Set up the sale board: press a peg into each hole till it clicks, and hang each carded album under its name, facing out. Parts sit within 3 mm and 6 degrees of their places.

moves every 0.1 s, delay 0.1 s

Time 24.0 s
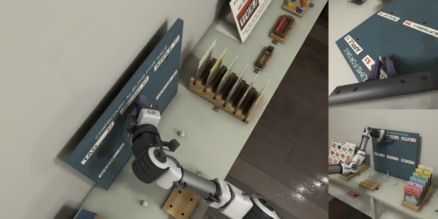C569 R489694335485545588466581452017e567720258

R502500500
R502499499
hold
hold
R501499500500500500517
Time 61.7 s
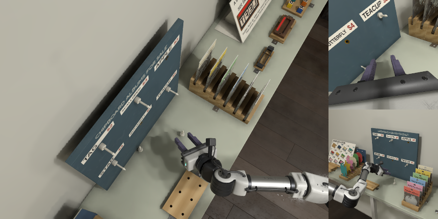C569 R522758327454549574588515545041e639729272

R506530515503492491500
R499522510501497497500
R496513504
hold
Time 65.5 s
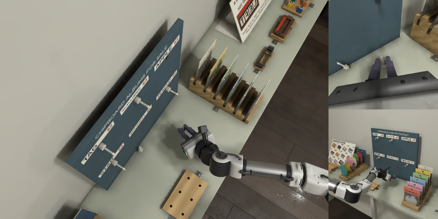C569 R522770339453554570583500556016e635724274

R501481505497510512500
R501474507495513516500
R501465508493517521500
R501460510492520524500
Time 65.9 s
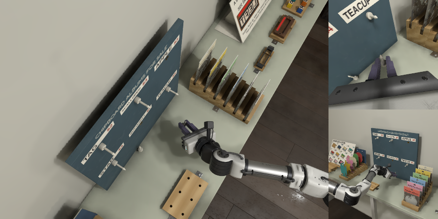C569 R522758342455548575589526537016e635730272

R501457511492522526500
R502455511492523527500
R502455511492523528500
R503456511492523527500
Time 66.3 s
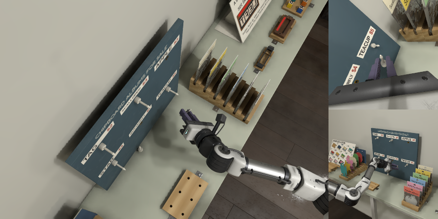C569 R523741346462543582581559506016e630734271

R503456511492523527500
R503456511492523527500
R503456510491523527500
R503456510491523528500
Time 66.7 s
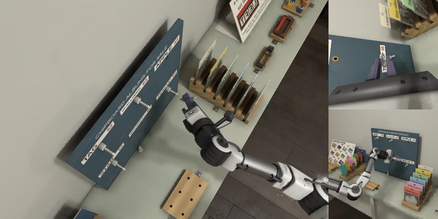C569 R525720351477541588540586470016e615733272

R503457510492524528500e469479506
R503458510492523527500
R501460510492521524500
R498466510493518521500
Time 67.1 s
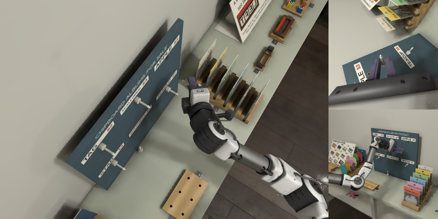C569 R526701356490546588491588453016e601723274

R491475512496514516500
R484484515497509511500
R481491514499504505500
R482496512
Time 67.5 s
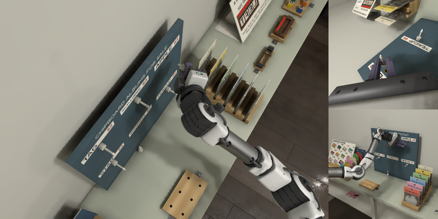C569 R520694362495550587468581452016e590713273

R489500507501500500500
hold
hold
hold
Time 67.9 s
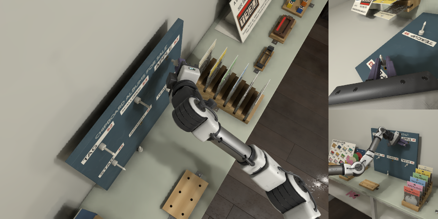C569 R517694363495549587468582452016e587711273

hold
R496500502500499500500
R492500504500499501500
R491500504500499501500
R493500504
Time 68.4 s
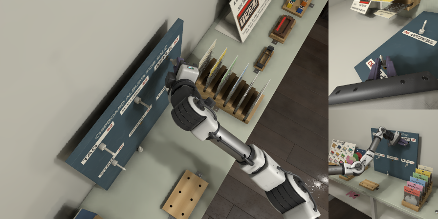C569 R515693364494549587468582452016e586710273

R494500504
R494500505
R493500505
R493500505
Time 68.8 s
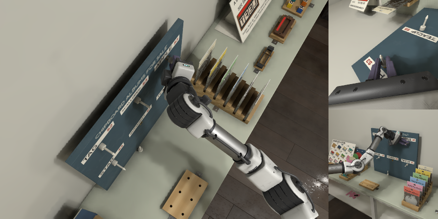C569 R513694366493549587468581452016e583707272

R493500505
R493500505
R495500503
hold
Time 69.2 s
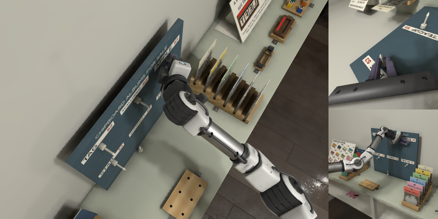C569 R511694367494550587468581451016e581705271

hold
R498500502
R500500500
R501500499
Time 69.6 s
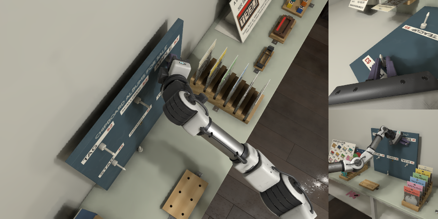C569 R511694367493549587468581452016e582706271

R502500499
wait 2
R501500499500500500518
R500500500
hold
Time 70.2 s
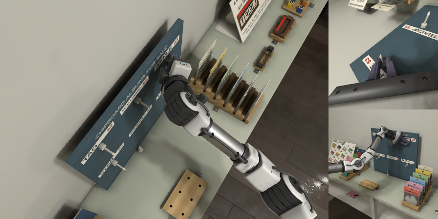C569 R511694367493548587468582452016e582706271

hold
hold
hold
hold
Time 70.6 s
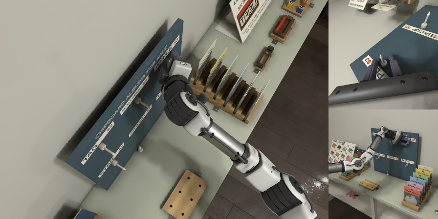C569 R511694367493549587468582452034e582706271

R506498492
R513497484
R518498475501497497500e524521506
R518502469503493493505
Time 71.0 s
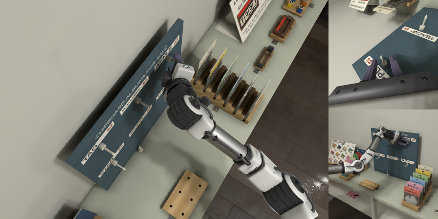C569 R515693362492548587469582452034e588712273

R508514471508488487500
R495526477511482481504
R487534480513479477500
R484537481515477476500
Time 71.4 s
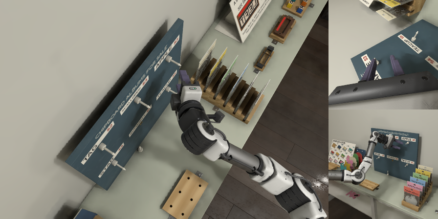C569 R517698352485541590492590458039e597722273

R483538481515476476500e530522496
R482538480514476475500e530516497
R482539479514476475505e528512498
R483539479515476476503e526508499
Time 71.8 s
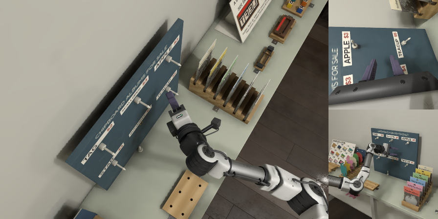C569 R510714343466530589537591484038e610732272

R483539480515477476500e525502500
R483539479514477476500
R484539479514476476500
R484540479514476476500
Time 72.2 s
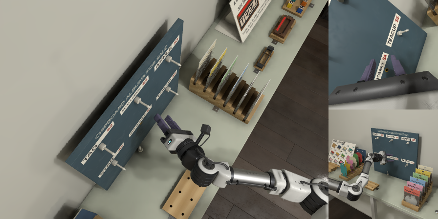C569 R501734333444527578570567526041e622733272

R485540478514476476500
R485540478514476476500
R485541480514477476500
R485542481513478477500
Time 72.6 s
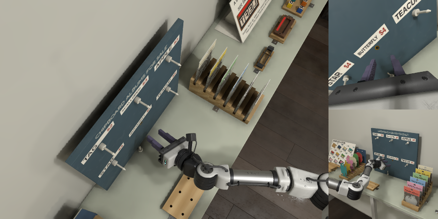C569 R494751323430535562571530564041e624723276

R486539485511481480500
R486535489509485484500
R488529497505492491500
R491522503
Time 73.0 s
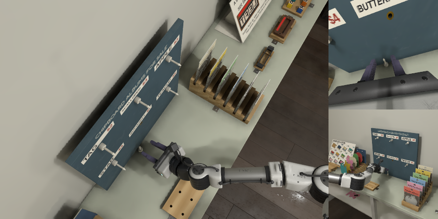C569 R488766318426545551558502582041e618715278

R495512503
hold
R500499500500500500500
hold
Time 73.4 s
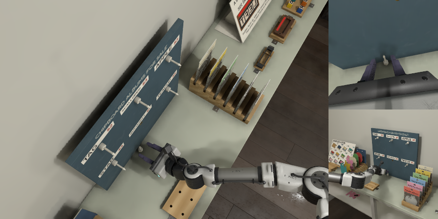C569 R486772319427546550556499583041e614717278

R499501500500500500492
R496507503
R493513506
R491518507
